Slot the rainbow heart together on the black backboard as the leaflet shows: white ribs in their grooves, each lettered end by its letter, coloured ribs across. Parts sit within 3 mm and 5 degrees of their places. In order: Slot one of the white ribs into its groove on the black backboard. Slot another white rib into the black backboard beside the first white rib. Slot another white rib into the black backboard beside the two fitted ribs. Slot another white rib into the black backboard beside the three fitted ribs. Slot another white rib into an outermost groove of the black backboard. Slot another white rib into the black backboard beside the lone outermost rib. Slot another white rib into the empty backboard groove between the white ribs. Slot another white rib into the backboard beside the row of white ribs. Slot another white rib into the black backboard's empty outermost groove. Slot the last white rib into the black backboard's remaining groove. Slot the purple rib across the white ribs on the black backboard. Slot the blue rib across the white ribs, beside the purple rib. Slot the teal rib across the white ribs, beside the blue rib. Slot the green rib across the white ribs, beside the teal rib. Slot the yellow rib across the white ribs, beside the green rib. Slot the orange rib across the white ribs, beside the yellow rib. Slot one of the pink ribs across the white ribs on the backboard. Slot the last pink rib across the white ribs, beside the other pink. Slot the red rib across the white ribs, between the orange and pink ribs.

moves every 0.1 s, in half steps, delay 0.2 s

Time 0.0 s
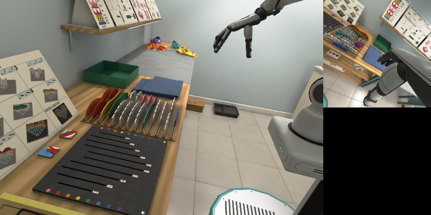C528 R597544511500600501403499524136t521485675i530648677m506649678r482650673l460647646e664464411

hold
Ri499500500m500498500
Ri497500500m500473498r500485502l500497502
Ri494500500m501437479r501441491l502469509
Ri493500499m502423446r502417458l509424494
Rm503446440r503431425l510415454
Rm502478458r502470435l506447436
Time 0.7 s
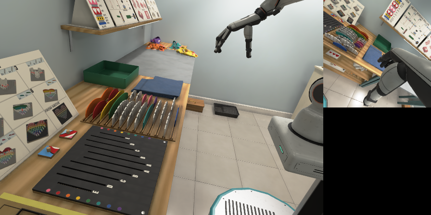C528 R597544511500600501403499524134t521485675i528648677m506631677r482639674l460644647e664464411

Rm501496484r501494467l501487452
R500500500m500499491r501500492l500501479
Ri500501500m500500493r501500497l501501493
R490488493t500506501i500496500m500500495l501500496
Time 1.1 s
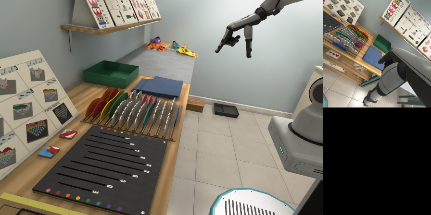C528 R597544511500600501403499524097t521484675i522643678m509562613r485557599l469553598e665464411

R471472482t500511501i500490500
R444468467501500502500t500513501i500488500
R422476454t500513500i500489499
R409486447501500504500t500512500i500488500
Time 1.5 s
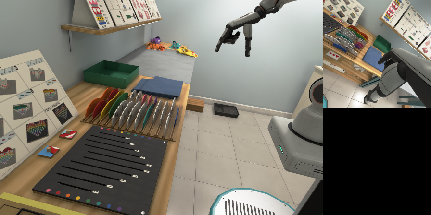C528 R594541509500600501403499524088t522491676i522637678m509562605r486557594l470555585e665464410

R406494446t500512500i500488500
R405498445501502504500t500513500i500487500
R405500445502502506500t500512500i500488500
R405500445t500511500i500488500
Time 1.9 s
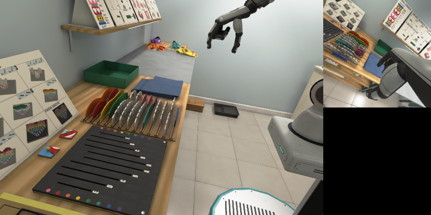C528 R578538500498600501403498524067t522505676i522624678m509562605r486557594l470555585e667464409

R405500445500500507500t500510500i500488500
R407506445t500510500i500488500
R409514447500500507500t500510500i500489500
R413528449500502507500t500510500i500489500
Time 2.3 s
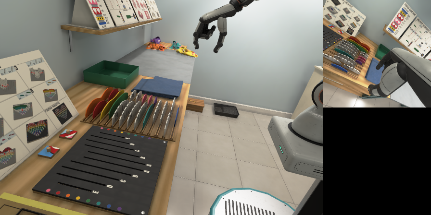C528 R554537486496600502403496525041t522521677i522606678m509562605r486557594l470555585e665464413

R422546454500502507500t500510500i500488500
R444554467t500511500i500488500
R474552482t500511500i500493500
R492536493t500511500i500494500
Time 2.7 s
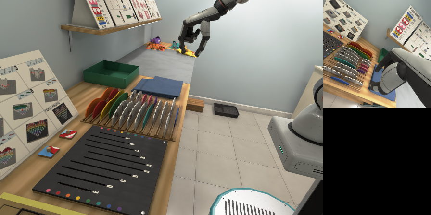C528 R535543475494600502404494526022t522534677i522592678m509562605r486557594l470555585e659464417

Rt500510500
R503502500t500507498i501489497m500500499r500500499l500501498
Rt499501500i500499500m500500501r499500500l500500499
Rt500502499i500498499m500500501
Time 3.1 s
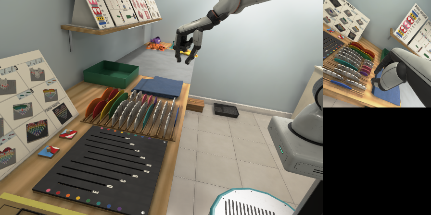C528 R531551473493600502404492526004t522547677i522582678m509562605r486557594l470555585e656464419

Rt501512497i502491497m500500497r500501498l501500498
Rt500501501i500503501m500500499r500500501l501500500
R503498500t500501500i500499500r501500500
Rt499496502i498507502m500500502r500500502
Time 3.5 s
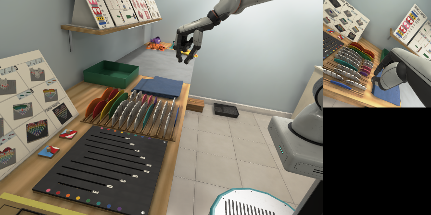C528 R531551473492600502404492526000t522553675i524576676m509562605r486557593l469555584e656464419

Ri499504501l500500501
hold
hold
B501501500
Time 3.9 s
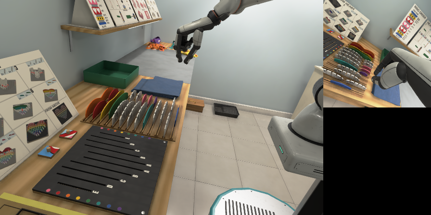C528 R531551473492600502404492526000t521552677i523580678m509562605r486557594l470555584e656464419

B505507500
B513518500
B522529500
B528539500
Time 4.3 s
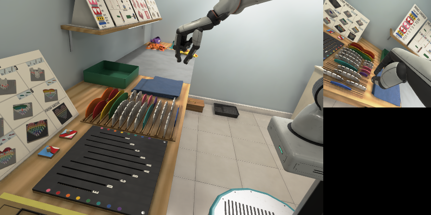C528 R530551472492600502404492526000t521551677i523581678m509562605r486557594l470555585e655464418

B533545499
B535547499
B534546500
B531543500
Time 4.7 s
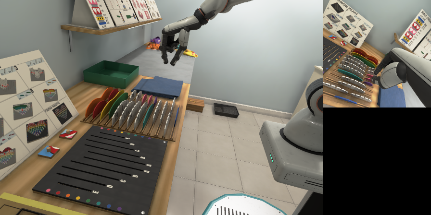C528 R513551458492600502404492527000t521551677i523581678m509562605r486557594l470555585e640464405

B526536500
B520527500
B511515500
hold
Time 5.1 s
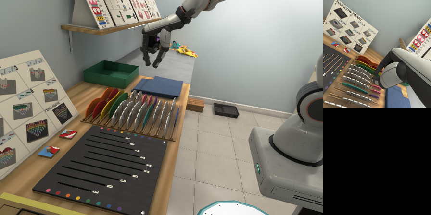C528 R495551444492600502404492526000t521551677i523581678m509562605r486557594l470555585e622464390

hold
hold
hold
hold
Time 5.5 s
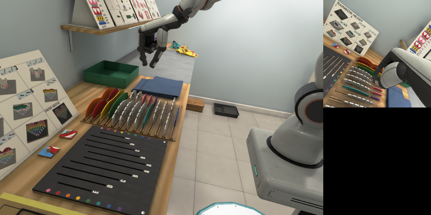C528 R494551442492600502404492527000t521551677i523581678m509562605r486557594l470555585e619464387

R503504500
R503514500e502518499
R503528500e502534499
R502540499e500542500
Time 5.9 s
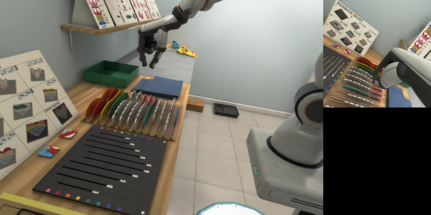C528 R494552442492600502404492527000t521551677i523581678m509562605r486557594l470555585e618464388

R502548499e498542501
R502552499e498542501
R501546502e498542501
R501540502e500542500
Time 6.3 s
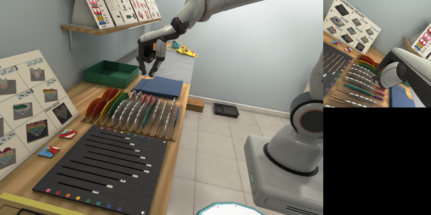C528 R494562442492600502404492527000t521551677i523581678m509562605r486557594l470555585e618473388

R503538500e502542499
R502538499e502542499
R502542499e500542500
R502540499e500542500
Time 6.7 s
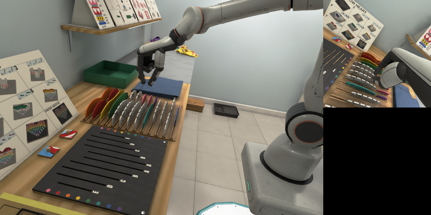C528 R494571442492600502404492527000t521551677i523581678m509562605r486557594l470555585e618482388

R503540500e500542500
R501540502e500542500
R500538500e500540500
R502536499e502540499
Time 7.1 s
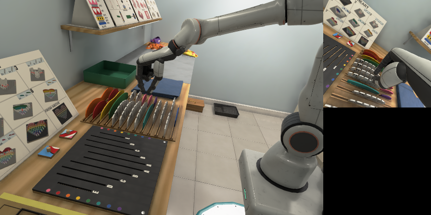C528 R494581442492600502404492526000t521551677i523581678m509562605r486557594l470555585e618491388

R502530499e503540498
R503518500e503532498
hold
hold
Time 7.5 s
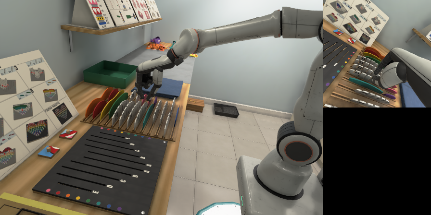C528 R494588442492600502404492526000t521551677i523581678m509562605r486557594l470555585e618500388

hold
R500502500
hold
R500504500
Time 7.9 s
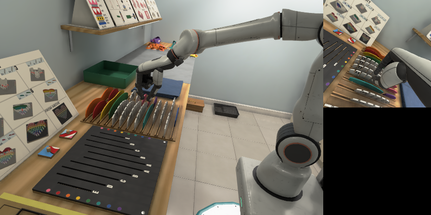C528 R494588442492600502404492527000t521551677i523581678m509562605r486557594l470555585e619502387

R496514498
R490526497501500502500
R488532497
R490530497500498503500
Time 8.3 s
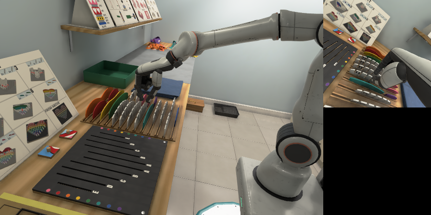C528 R493591442492600502404492526000t521551677i523581678m509562605r486557594l470555585e618502388

R496530498
R500528500
R502528499
R502524499t500506500i500496500
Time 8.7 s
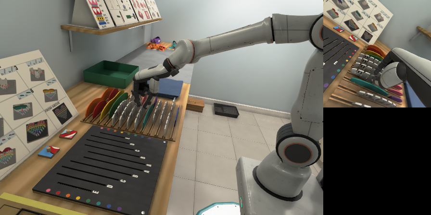C528 R491598442491600502404491526000t521551677i523581678m509562605r486557594l470555585e615502389

R502516499t500507500i500495500
Rt500507500i501494500
R503500500t500502499i500497499
Rt501507497i502492497m500500498r500500498l501501498
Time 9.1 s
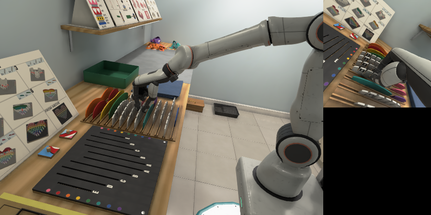C528 R491602442491600502404491526000t521556677i523579679m509562605r486557594l470555585e613503390

Rt501513495i502487495m500499495r500500496l501501496
Rt502516494i503485494r500500496
Rm500500495r500500496l501501496
Rm500500495r500500496l501501496
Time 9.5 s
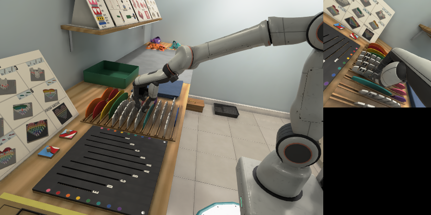C528 R491602442491600502404490526000t521557677i523577678m509562603r486557592l470556583e613503390

Rr500500496
Rm500500496r500501496l500501497
R502490499m500500496r500501496l500501497
R502466499
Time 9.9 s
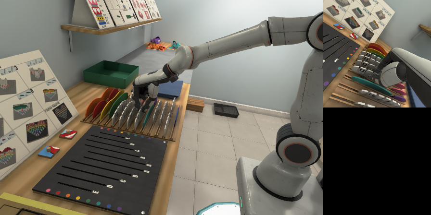C528 R491602442491600502404490526000t522558676i524577678m509561597r486557586l470557578e613503390

R500440500m500500496r499501496l500501497
R501416502
R499412496500496500500m500501497r499501497l500501498
R496426478500482500500m500502498r500502498
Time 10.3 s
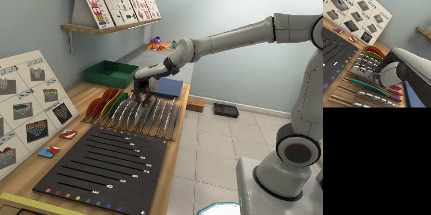C528 R491594442491600502404490526000t522558676i524577678m509562592r486558582l469559574e615502389

R490450460499470498500
R486470445499464498500
R482484438499464498500
R482490433498464501500
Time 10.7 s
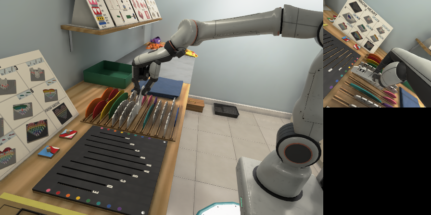C528 R489579436490600502401490510000t522558676i524577678m509564589r486560580l469559573e618502388

R482494433498464501500
R483496432497462500500
R483498432497462500500
R482498433497464500500
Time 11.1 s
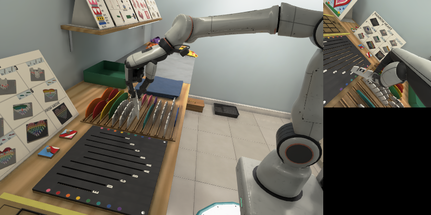C528 R485577421491600500402491483000t522558676i524577678m509564589r486560580l469559573e616502388

R482500431497464500500
R480502432497464500500
R482500433497464500500
R483500435496464501500
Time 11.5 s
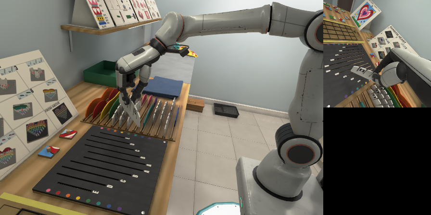C528 R481577406492600498410492457000t522558676i524577678m509564589r486560580l469559573e610503390

R484500434496464501500
R483500432497464500500
R480500432498464501500
R482502433498464501500
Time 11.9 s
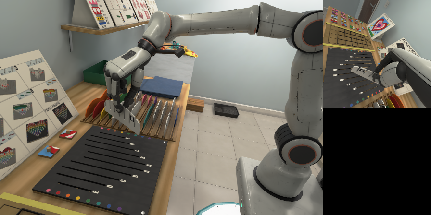C528 R477577391493600495425491434000t522558676i524577678m509564589r486560580l469559573e602505391

R483504435497464500500
R483506435497464500500
R483508435497464500500
R483514435497464500500
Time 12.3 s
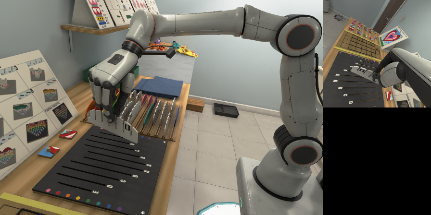C528 R473578377495600494446492416000t522558676i524577678m509564589r486560580l469559573e592509391

R486526443498468501500
R492548463498476501500
R498560484497486500500t503514496r499501499
R502556496497494500500
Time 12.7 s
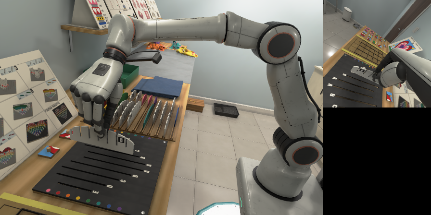C528 R469582364496600493467492406000t522558676i524577678m509564589r486560580l469559573e580514389

R503540500
hold
R501504502500500500500
hold
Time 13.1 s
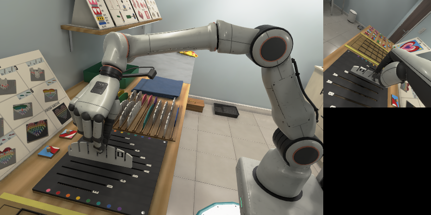C528 R469594362497600492474491404000t522557677i524577678m509564589r485561579l469559572e576517389

R503498500
hold
hold
R504496502
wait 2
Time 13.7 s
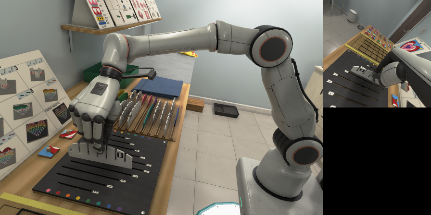C528 R469594362497600492474491404000t522557677i524577678m509564589r485561579l469559572e576517389

hold
R503508500
R504518502500502500500
R504522502
R502520503500502500500
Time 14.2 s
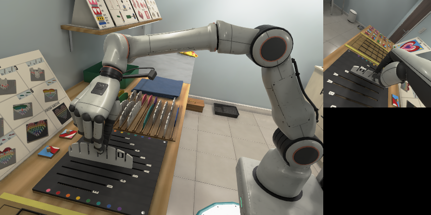C528 R469595362497600492474491404000t522557677i524577678m509564589r485561579l469559572e576517389

R501518502
R501514502
R498506501
R497500502
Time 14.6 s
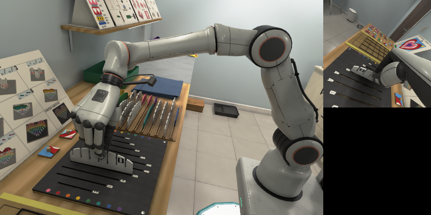C528 R469599362498600492473491404000t522557677i524577678m509564589r485561579l469559572e575518389

R498500501
R503504500500500503500
R507506500501500504500
R507504500
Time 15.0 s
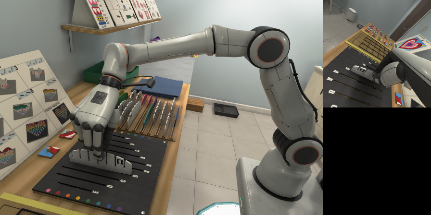C528 R469601362498600492473491404000t522557677i524577678m509564589r485561579l469559572e574518390

hold
hold
hold
Rt501507498i500493498
